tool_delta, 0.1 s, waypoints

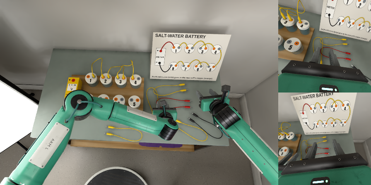R 314 803 329, -9 65 76, 99 -1 12, 53. L 126 910 308, 0 65 76, 100 -1 0, 31. Base. Camera 1062, 1 93 38, 100 -1 0

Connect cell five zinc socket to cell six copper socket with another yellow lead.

R505496491506500495503 L455517467506433492500 B500500500
